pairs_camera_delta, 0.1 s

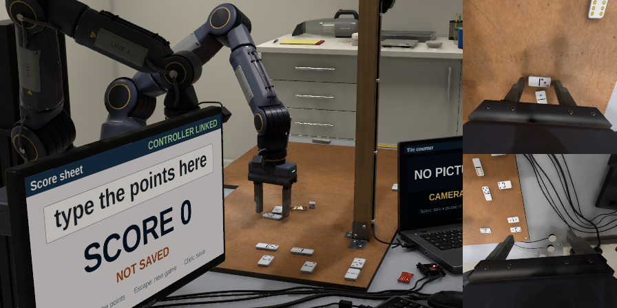R -92 57 1514, 2 97 26, -36 25 -90, 110. L 101 137 1886, 2 97 26, -86 -12 50, 62. Camera 647, -2 -97 -26

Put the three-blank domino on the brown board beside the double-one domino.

R: position x=+0 y=+0 z=+0 | L: position x=+1 y=+8 z=+1 rotation rx=-0.1 ry=+0.0 rz=-0.1
